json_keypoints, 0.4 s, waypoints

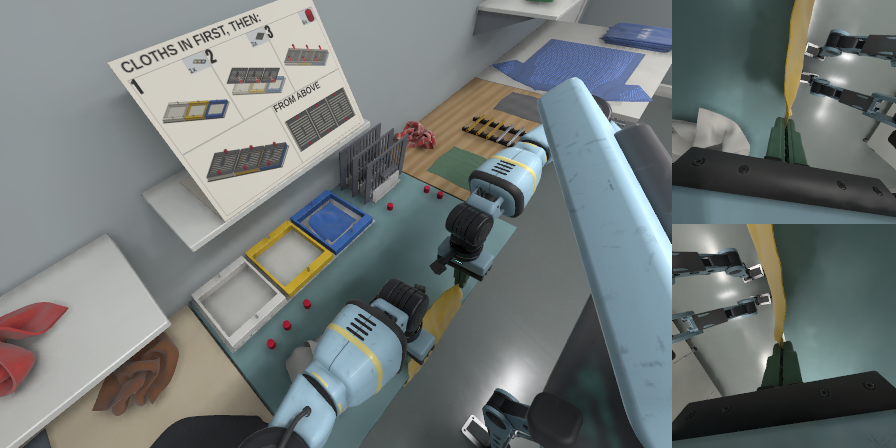R 361 -132 118, -15 -1 -99, 99 0 -15, 2. L 359 107 117, -14 2 -99, -99 -1 14, 2. Base. Camera 279 320 821, 50 -42 -76, -72 -69 -9
{"right": {"points": [378.6, -131.0, 236.3, 349.9, -131.9, 119.3, 371.5, -132.0, 116.1]}, "left": {"points": [376.2, 105.1, 235.5, 348.4, 107.1, 118.3, 370.0, 107.3, 115.2]}, "base": [0.0, 0.0, 0.000]}

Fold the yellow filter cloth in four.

{"right": {"points": [422.1, -131.0, 203.1, 394.3, -131.9, 86.0, 414.0, -132.0, 83.0]}, "left": {"points": [420.6, 105.5, 202.4, 392.0, 107.1, 85.5, 411.7, 107.4, 82.4]}, "base": [0.1, 0.0, 0.000]}
